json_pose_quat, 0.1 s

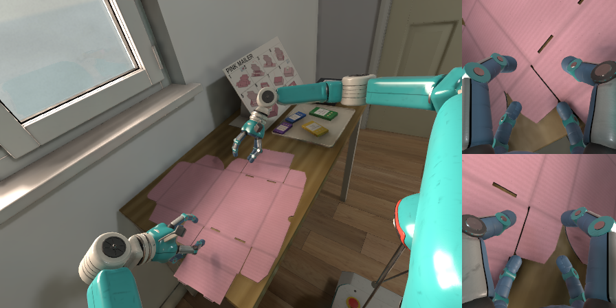R 615 -112 778, 13 71 -70, 99 -17 1, 66, tips 0 -40 123, 39 0 123, 0 39 123, -39 0 124. L 563 213 778, 0 -72 -70, -100 0 0, 66, tips 0 40 123, 39 0 124, 0 -39 123, -40 0 123. Base. Camera 205 341 1273, 57 -55 -61, -78 -59 -20
{"right": {"position": [0.615, -0.112, 0.778], "rotation": [0.249, -0.703, -0.595, -0.301], "gripper": 0.066, "thumb": [0.000, -0.040, 0.123], "index": [0.039, 0.000, 0.123], "middle": [0.000, 0.039, 0.123], "ring": [-0.039, 0.000, 0.124]}, "left": {"position": [0.563, 0.213, 0.778], "rotation": [0.275, 0.649, -0.653, 0.276], "gripper": 0.066, "thumb": [0.000, 0.040, 0.123], "index": [0.039, 0.000, 0.124], "middle": [0.000, -0.039, 0.123], "ring": [-0.040, 0.000, 0.123]}, "base": [0.000, 0.000, 0.000]}

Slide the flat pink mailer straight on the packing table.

{"right": {"position": [0.599, -0.116, 0.777], "rotation": [0.259, -0.691, -0.608, -0.293], "thumb": [0.000, -0.041, 0.123], "ring": [-0.044, 0.000, 0.124]}, "left": {"position": [0.559, 0.209, 0.777], "rotation": [0.278, 0.649, -0.652, 0.277], "thumb": [0.000, 0.041, 0.124], "index": [0.040, 0.000, 0.124], "middle": [0.000, -0.040, 0.124], "ring": [-0.044, 0.000, 0.124]}}
